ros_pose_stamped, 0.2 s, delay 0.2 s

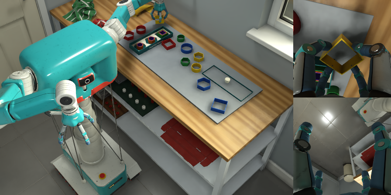R 431 -241 387, 0 0 -100, 0 100 0, 126, tips 0 -73 123, 72 0 123, 0 72 123, -72 0 123. L -198 804 76, -1 0 -100, -80 60 1, 53, tips 0 33 123, 34 0 123, 0 -34 123, -33 0 123. Base. Camera 1206 -560 1459, -50 44 -75, 67 74 -2
right_pose: {position: {x: 0.4306, y: -0.2411, z: 0.3875}, orientation: {x: 0.000, y: 1.000, z: 0.001, w: 0.002}}
right_gripper: {position: 0.1261}
right_thumb: {thumb_x: 0.0000, thumb_y: -0.0726, thumb_z: 0.1232}
right_index: {index_x: 0.0724, index_y: 0.0000, index_z: 0.1233}
right_middle: {middle_x: 0.0000, middle_y: 0.0724, middle_z: 0.1233}
right_ring: {ring_x: -0.0724, ring_y: 0.0000, ring_z: 0.1233}
left_pose: {position: {x: -0.1979, y: 0.8039, z: 0.0759}, orientation: {x: 0.450, y: -0.893, z: -0.003, w: 0.002}}
left_gripper: {position: 0.0533}
left_thumb: {thumb_x: 0.0000, thumb_y: 0.0328, thumb_z: 0.1229}
left_index: {index_x: 0.0337, index_y: 0.0000, index_z: 0.1228}
left_middle: {middle_x: 0.0000, middle_y: -0.0339, middle_z: 0.1226}
left_ring: {ring_x: -0.0330, ring_y: 0.0000, ring_z: 0.1229}
base: {forward: 0.0000, left: 0.0000, turn_left: 0.000}

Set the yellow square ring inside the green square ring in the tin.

right_pose: {position: {x: 0.4307, y: -0.2411, z: 0.3874}, orientation: {x: 0.000, y: 1.000, z: 0.001, w: 0.001}}
right_thumb: {thumb_x: 0.0000, thumb_y: -0.0725, thumb_z: 0.1232}
left_pose: {position: {x: -0.1461, y: 0.7688, z: 0.0888}, orientation: {x: 0.554, y: -0.833, z: -0.004, w: 0.003}}
left_gripper: {position: 0.0384}
left_thumb: {thumb_x: 0.0000, thumb_y: 0.0269, thumb_z: 0.1209}
left_index: {index_x: 0.0248, index_y: 0.0000, index_z: 0.1208}
left_middle: {middle_x: 0.0000, middle_y: -0.0249, middle_z: 0.1207}
left_ring: {ring_x: -0.0240, ring_y: 0.0000, ring_z: 0.1209}
